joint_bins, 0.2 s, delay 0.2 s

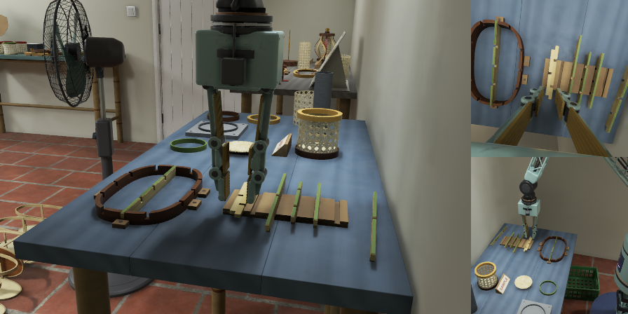R joints 4 42 114 0 24 -94, 727 -47 57, 0 0 -100, 100 1 0, 33. Torso joints 146. Camera 856 -691 310, -19 93 -30, 98 21 2

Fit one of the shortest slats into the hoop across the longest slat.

128 131 128 128 125 128 48 128
